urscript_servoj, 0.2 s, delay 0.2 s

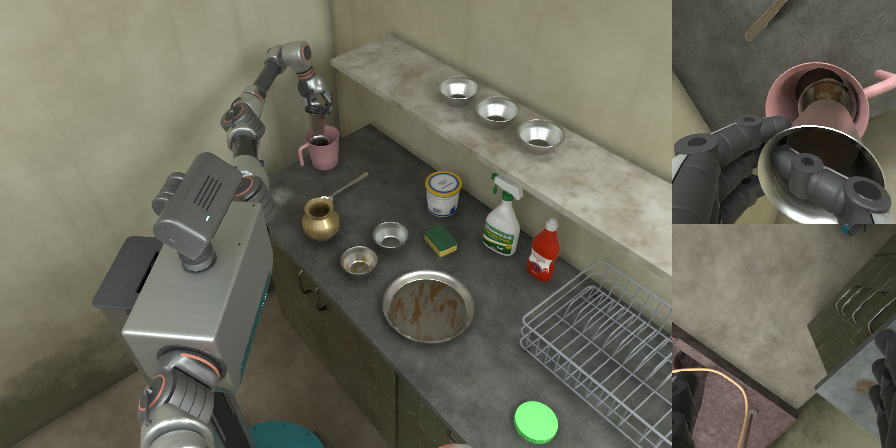R joints 127 58 -116 85 -72 97 114, 541 -397 367, 0 0 -100, 0 100 0, 126, tips 0 -75 145, 23 74 147, 0 74 147, -23 74 147. L joints 107 114 -82 40 -100 93 117, 113 936 228, 24 6 -97, -95 -20 -25, 0, tips 0 0 138, 23 -4 142, 0 -12 147, -23 -6 142. Torso joints 811. Base. Camera 491 -673 1337, -16 69 -71, 99 15 -8
servoj([2.2112, 1.0108, -2.0312, 1.4862, -1.2554, 1.6947, 1.9893]) # right
rq_move(0) # right
set_thumb([0.000, -0.075, 0.145]) # right
set_index([0.023, 0.074, 0.147]) # right
set_middle([0.000, 0.074, 0.147]) # right
set_ring([-0.023, 0.074, 0.147]) # right
servoj([1.8644, 1.9959, -1.4253, 0.6984, -1.7437, 1.6224, 2.0354]) # left
rq_move(255) # left
set_thumb([0.000, 0.000, 0.138]) # left
set_index([0.023, -0.004, 0.142]) # left
set_middle([0.000, -0.012, 0.147]) # left
set_ring([-0.023, -0.006, 0.142]) # left
set_torso([0.811])
set_base([0.000, 0.000, 0.0000])

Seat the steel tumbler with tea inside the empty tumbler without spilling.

servoj([2.2105, 1.0108, -2.0314, 1.4850, -1.2556, 1.6941, 1.9880]) # right
servoj([1.9857, 2.0659, -1.6069, 0.7620, -1.6987, 1.5102, 2.0335]) # left
set_thumb([0.000, -0.022, 0.121]) # left
set_index([0.023, 0.010, 0.133]) # left
set_middle([0.000, 0.004, 0.140]) # left
set_ring([-0.023, 0.010, 0.134]) # left
set_base([0.000, 0.000, 0.0001])
